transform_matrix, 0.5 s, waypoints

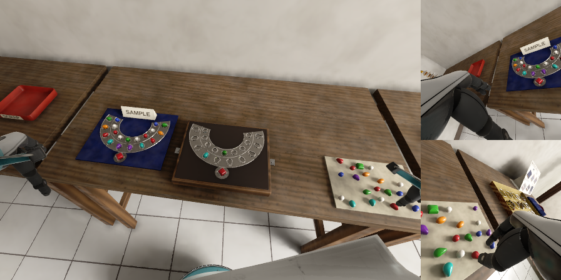R 206 -576 57, 0 -2 -100, 20 -98 2, 10, tips 15 29 125, 16 64 125, 6 43 74. L 412 302 199, 2 1 -100, -94 -34 -2, 96, tips 15 12 123, 21 -106 124, 4 -106 125. Base. Head -12 53. Camera 121 -16 594, 59 -13 -80, -21 -98 0
right matrix: 0.980 0.200 0.003 0.206 0.200 -0.980 -0.017 -0.576 -0.001 0.017 -1.000 0.057; gripper: 0.010; thumb: 0.015 0.029 0.125; index: 0.016 0.064 0.125; middle: 0.006 0.043 0.074
left matrix: 0.339 -0.941 0.017 0.412 -0.941 -0.339 0.009 0.302 -0.003 -0.019 -1.000 0.199; gripper: 0.096; thumb: 0.015 0.012 0.123; index: 0.021 -0.106 0.124; middle: 0.004 -0.106 0.125
base: 0.000 0.000 0.000
head: -0.211 0.925

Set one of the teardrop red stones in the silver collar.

right matrix: 0.984 0.178 0.002 0.206 0.178 -0.984 -0.016 -0.576 -0.001 0.016 -1.000 0.020; index: 0.015 0.065 0.125
